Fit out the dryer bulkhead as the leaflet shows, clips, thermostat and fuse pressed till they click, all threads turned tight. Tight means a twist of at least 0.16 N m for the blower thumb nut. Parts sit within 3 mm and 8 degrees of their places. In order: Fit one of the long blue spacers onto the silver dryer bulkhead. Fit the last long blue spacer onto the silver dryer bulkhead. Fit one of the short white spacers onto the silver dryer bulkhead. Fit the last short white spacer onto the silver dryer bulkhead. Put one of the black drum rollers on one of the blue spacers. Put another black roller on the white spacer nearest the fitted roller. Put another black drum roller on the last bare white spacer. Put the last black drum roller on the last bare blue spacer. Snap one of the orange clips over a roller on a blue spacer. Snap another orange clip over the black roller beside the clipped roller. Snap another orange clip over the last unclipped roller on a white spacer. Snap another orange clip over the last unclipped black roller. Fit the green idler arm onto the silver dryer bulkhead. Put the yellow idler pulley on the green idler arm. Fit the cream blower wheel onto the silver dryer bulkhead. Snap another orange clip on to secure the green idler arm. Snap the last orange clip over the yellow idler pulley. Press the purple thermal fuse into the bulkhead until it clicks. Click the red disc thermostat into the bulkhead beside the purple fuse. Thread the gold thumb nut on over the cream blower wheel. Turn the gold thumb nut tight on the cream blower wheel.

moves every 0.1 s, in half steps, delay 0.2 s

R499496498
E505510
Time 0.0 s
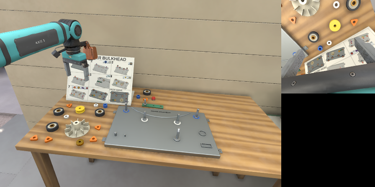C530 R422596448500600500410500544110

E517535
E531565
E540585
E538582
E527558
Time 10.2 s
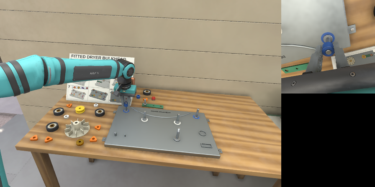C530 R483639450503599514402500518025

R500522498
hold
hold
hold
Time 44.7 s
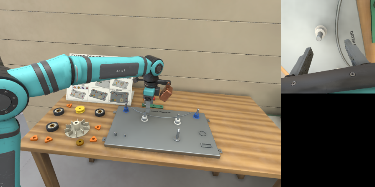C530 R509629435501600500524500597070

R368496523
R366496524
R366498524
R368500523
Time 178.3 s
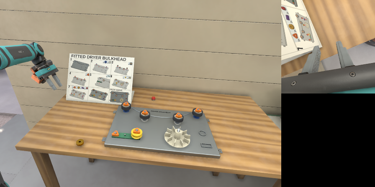C530 R377626477549587488476500403036

R481512616501456490500
R497514619501456490500
R517516616502456488500
R536520612503456488500
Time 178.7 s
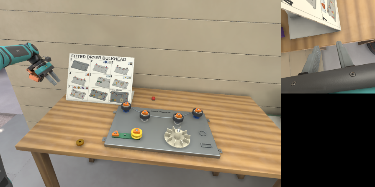C530 R370628497556583501502499400036

R551524605505456489500
R562526600506456489500
R569526584506462491500
R568526567504470493500
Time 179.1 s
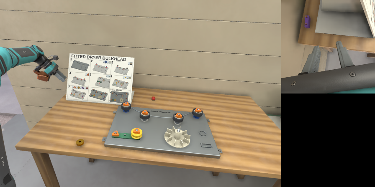C530 R376632517559579517529499404036

R558522547
R544514529
R527506513503498499500
hold
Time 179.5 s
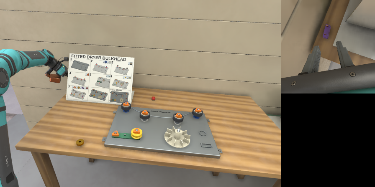C530 R387638530558576529544500410036

hold
R501496498500500500500
R501496498
R503498499
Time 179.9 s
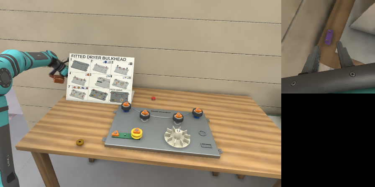C530 R389638531559575530545500411036

R516512504499500502500
R533530510498498504500
R540540513
R537538512
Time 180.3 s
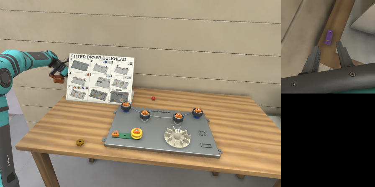C530 R390640531558576529545500411036

R525528508
R518520505
R512510504
R506502501
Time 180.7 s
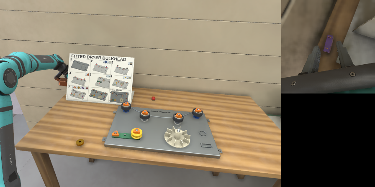C530 R396647534557577529545500411036

R503498499
R501496498500500500464
hold
R501496498
